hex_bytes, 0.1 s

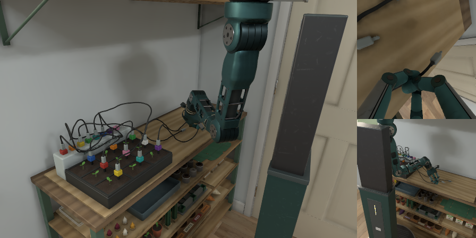R 133 572 1199, 43 76 48, 90 -39 -18, 4, tips 0 0 147, -16 -9 127, -11 6 153. Base. Camera 1476, 1 41 91, 100 -3 0

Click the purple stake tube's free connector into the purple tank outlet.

7D57DE845800800800FFF800800800800800800800800800800800800
